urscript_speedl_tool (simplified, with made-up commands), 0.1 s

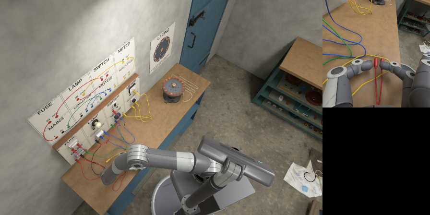R -100 1521 523, 47 56 68, 87 -16 -47, 16, tips 0 -21 157, 30 123 159, 0 19 160, -30 124 157. Base. Camera 2381, 6 85 53, 100 -7 0

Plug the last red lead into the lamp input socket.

speedl(in_tool([-0.035, 0.002, 0.008, 0.05, 0.00, 0.07]), a=5)
rq_move(227)
set_thumb([0.000, 0.000, 0.000])
set_index([0.000, 0.000, 0.000])
set_middle([0.000, 0.000, 0.000])
set_ring([0.000, 0.000, 0.000])
set_base([0.000, 0.000, 0.00])
